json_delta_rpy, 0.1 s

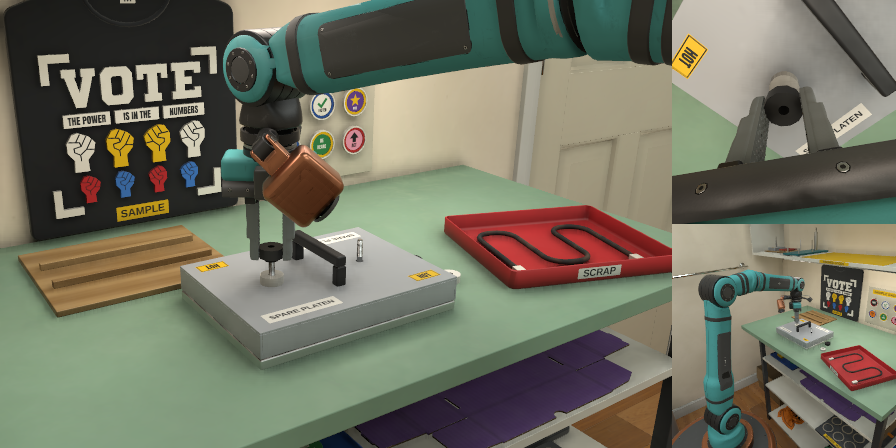R 679 178 93, 0 0 -100, -55 -84 0, 29. Camera -69 590 432, 78 -53 -34, -56 -83 2

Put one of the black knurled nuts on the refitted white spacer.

{"arm": {"position": {"x": 0.3, "y": 0.1, "z": -2.8}, "grip": 0.00}}
